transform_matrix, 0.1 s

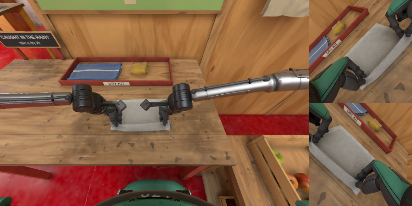R 391 -41 855, -24 0 -97, 95 20 -24, 0, tips 15 35 125, 24 49 125, 6 52 125, -11 43 56, -22 42 51. L 384 163 855, -26 0 -97, -95 20 25, 0, tips 15 -35 125, 24 -48 125, 6 -52 125, -10 -43 56, -22 -42 51. Base. Head 0 46. Camera 122 0 1318, 62 0 -78, 0 -100 0
right matrix: -0.189 0.952 -0.242 0.391 0.981 0.196 0.004 -0.041 0.052 -0.237 -0.970 0.855; gripper: 0.000; thumb: 0.015 0.035 0.125; index: 0.024 0.049 0.125; middle: 0.006 0.052 0.125; ring: -0.011 0.043 0.056; little: -0.022 0.042 0.051
left matrix: -0.188 -0.947 -0.259 0.384 -0.981 0.196 -0.004 0.163 0.055 0.253 -0.966 0.855; gripper: 0.000; thumb: 0.015 -0.035 0.125; index: 0.024 -0.048 0.125; middle: 0.006 -0.052 0.125; ring: -0.010 -0.043 0.056; little: -0.022 -0.042 0.051
base: 0.000 0.000 0.000
head: 0.001 0.800

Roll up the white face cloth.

right matrix: -0.192 0.923 -0.335 0.411 0.978 0.207 0.010 -0.042 0.078 -0.325 -0.942 0.851; thumb: 0.021 0.080 0.099; index: 0.016 0.027 0.113; middle: 0.004 0.032 0.112; little: -0.021 0.041 0.052
left matrix: -0.183 -0.921 -0.343 0.405 -0.981 0.196 -0.004 0.163 0.071 0.335 -0.939 0.851; thumb: 0.022 -0.079 0.100; index: 0.016 -0.027 0.113; middle: 0.004 -0.032 0.113; little: -0.021 -0.041 0.051
